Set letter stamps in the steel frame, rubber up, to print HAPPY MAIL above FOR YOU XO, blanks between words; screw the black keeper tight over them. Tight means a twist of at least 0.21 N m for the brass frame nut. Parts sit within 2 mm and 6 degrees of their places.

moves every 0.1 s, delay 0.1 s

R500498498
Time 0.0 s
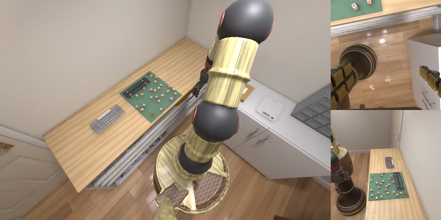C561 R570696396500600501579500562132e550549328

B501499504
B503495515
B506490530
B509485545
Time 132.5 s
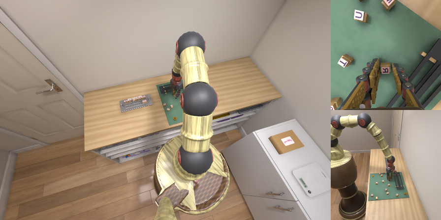C561 R527747422500600500423500563026e530590364

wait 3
R500498498500500500495
hold
hold
R500498499
R500496499
R500489499
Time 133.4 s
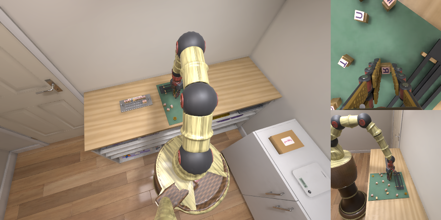C561 R527747422500600500423500563021e530590364

R498479498501501500500
R491467497501503501500
R479461493501505501500
R460468488501508501500
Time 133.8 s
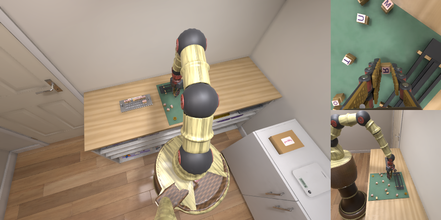C561 R526741421500600501424499565021e529585361

R443482483500511501500
R434495481500513501500
R432498482501514502500
R433499482502515502500
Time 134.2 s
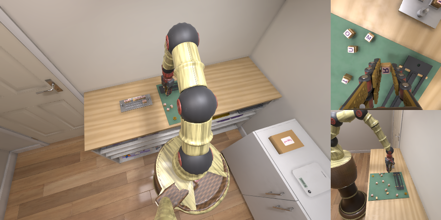C561 R506732417499600502434498575021e518577355

R434498482502515503500
R434498481502515502500
R435499481502515502500
R440501483502514502500
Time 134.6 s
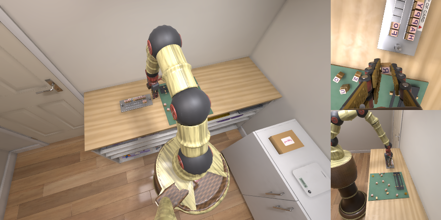C561 R480732410498600505450495587021e504577350

R449504486502513502500
R463508490502511502500
R476512493502510501500
R488513496501506501500
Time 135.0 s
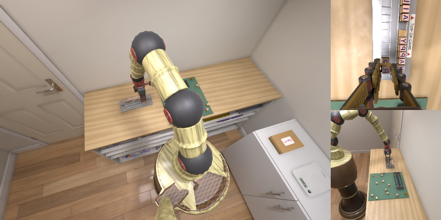C561 R459734405498600508467491594021e492579346

R495509498
R500505499
hold
hold
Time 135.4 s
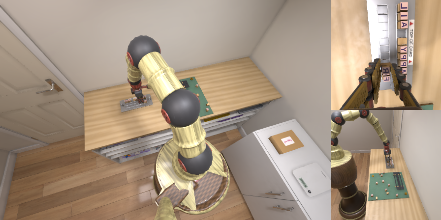C561 R456738404498600509472490596021e489582347

hold
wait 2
R502498500
hold
R502498500
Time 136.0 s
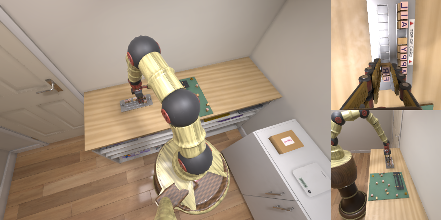C561 R456739404498600509472490596021e489583347

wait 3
R501499499
R501501499
R501502499
R501504499
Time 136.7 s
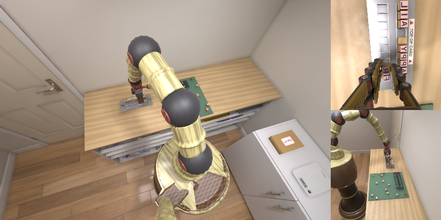C561 R456739404498600509472490596021e489583347

R501504500
R501505499
R501504500
R501505499
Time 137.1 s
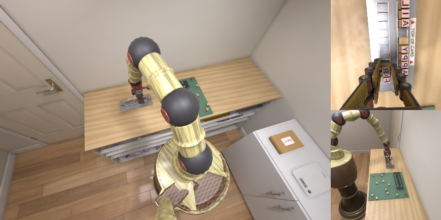C561 R456741404498600509472490596021e488584348

R501504499
R501505499
R501504500
R501504500
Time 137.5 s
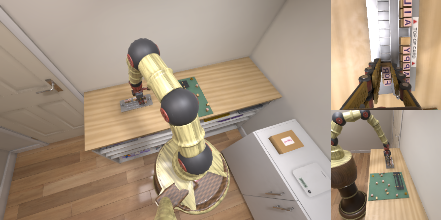C561 R456744404498600509472490596021e488586349

R501503500499500500500
R501503500498500500500
R500502500497500500500
R500501500496500499500
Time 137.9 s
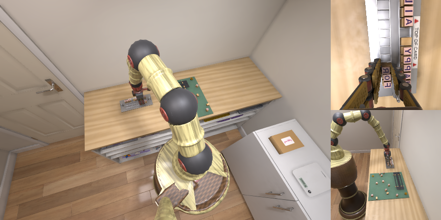C561 R456746404498600508472492596021e488588350

R501500500496500499500
R501500500498500499510
R501500500499500500507
R501500500500500500500
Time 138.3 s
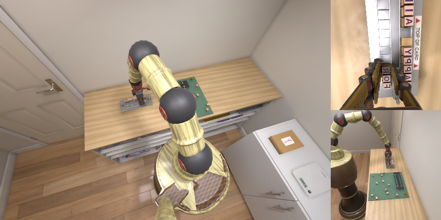C561 R456746404499600503472497596021e487590351

hold
hold
hold
hold
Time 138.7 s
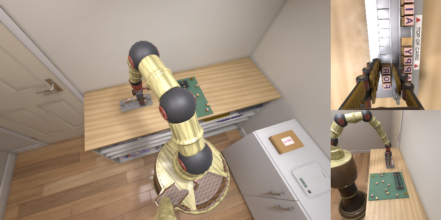C561 R456747405499600503472497596029e487591352

hold
hold
R501488499
R503476500
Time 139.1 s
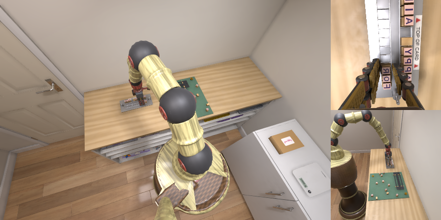C561 R456747404499600503472497596029e487590352

R513464502
R529463503500499500500
R549472507
R564486510499498500500
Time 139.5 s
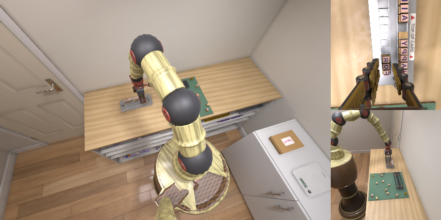C561 R461735405499600504471496596029e493581348

R573497512
R573500513499498499500
R573500512499497499500
R573499511499497499500
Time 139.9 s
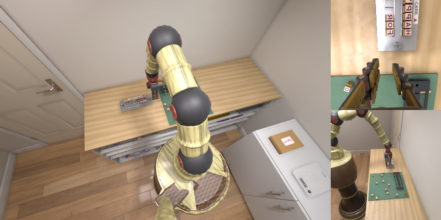C561 R487732410498600503469497595029e508577351

R573499510499497499500
R573499510
R572499511500498499500
R572499512500497499500
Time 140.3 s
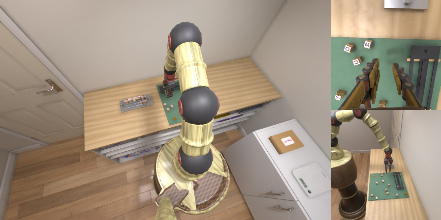C561 R516732414498600501465498594029e524576354

R572499511500497498500
R572499511500497498500
R572499511
R571500511500498499500
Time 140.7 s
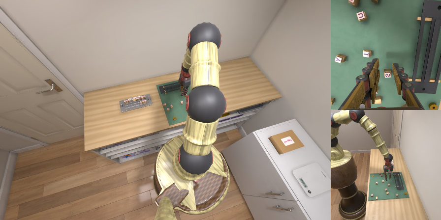C561 R544732419499600501462499592029e540578356

R565503510500498499500
R556508509500497499500
R538515505
R521520503500498498500
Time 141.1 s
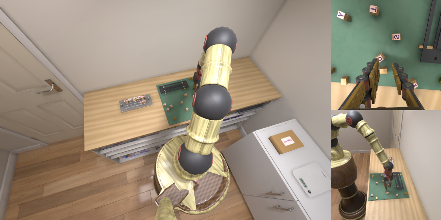C561 R570734423498600500459499591029e555584358

R507519500
R501513500
hold
hold
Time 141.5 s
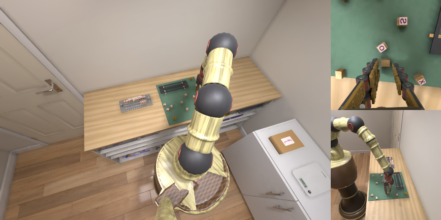C561 R576742424500600500457500590029e558590361

R501498498
hold
hold
hold
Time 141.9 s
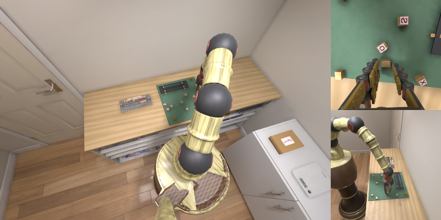C561 R576742424500600500457500590029e558590361

R499498499
R498498498
hold
hold
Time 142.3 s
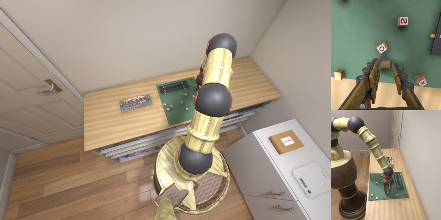C561 R575742424500600500457500590029e558590361

hold
R500499499500501501500
R499501499500502501500
R499504498
R500507498
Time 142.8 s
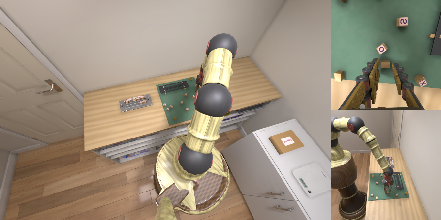C561 R575743424499600500458500591029e558591362

R500508499
R500507499500500500489
R500505499
R500503498
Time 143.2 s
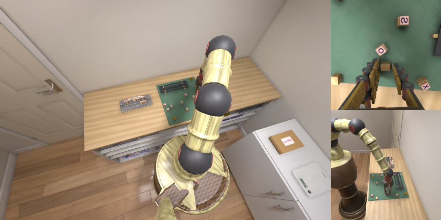C561 R575746424499600500459500591029e559593363

hold
hold
hold
hold
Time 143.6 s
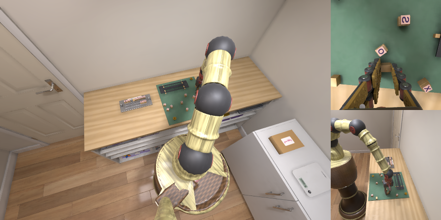C561 R575747424499600500459500591022e559594363

R500487499500500500495
R498476499
R487463497501500500500
R472461493501501500500
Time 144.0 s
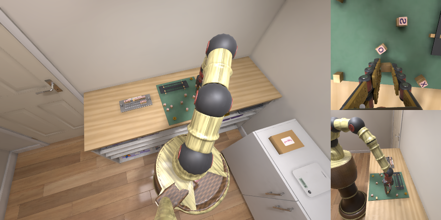C561 R575742424499600500459500591021e558591361

R452470489
R436485487500501500500
R427497485500502501500
R426498486501502501500
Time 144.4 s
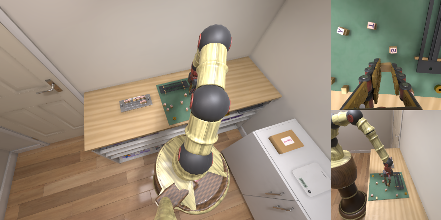C561 R555732421500600502460498592021e547580357

R428498486501502502500
R428498485501502502500
R428498485502503502500
R427498485
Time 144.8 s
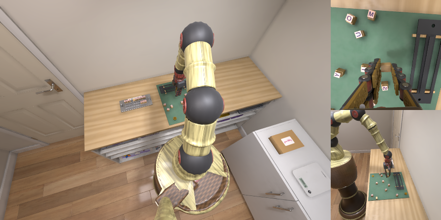C561 R526732416499600503463497593021e532576355

R427498486502502502500
R427499485501503502500
R427499485501503502500
R427499485501502501500
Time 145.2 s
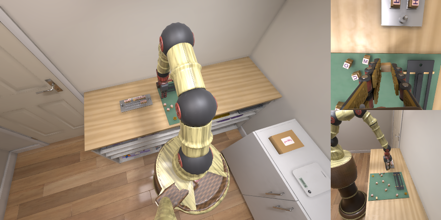C561 R497732411499600506467494594021e515575351

R427499486502502501500
R428499486502502501500
R433500487501502502500
R441503488501502502500
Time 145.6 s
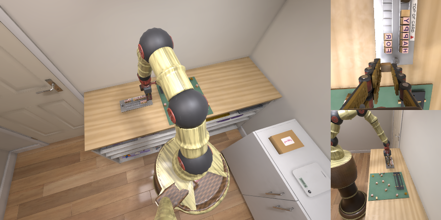C561 R469732406499600508469492595021e499576347

R456508492501502502500
R470512494
R484512497
R494510499
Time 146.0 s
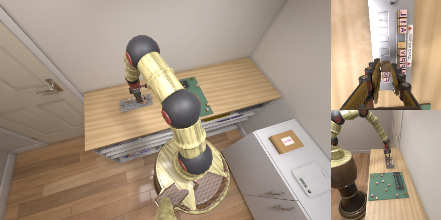C561 R452736403498600509471491595021e489581345

R500505501
Re494502507
R501498500
hold
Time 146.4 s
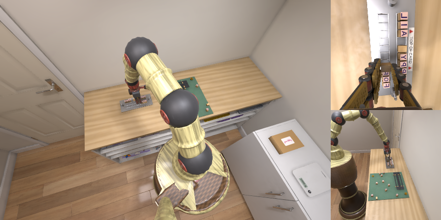C561 R451738403497600509471490595021e486583346

hold
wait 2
R503499499
hold
hold
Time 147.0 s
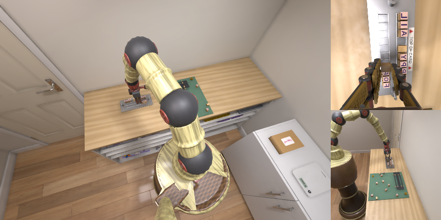C561 R451738403497600509471491595021e486583346

hold
hold
R501500500501501500500
R501501500
R501503499
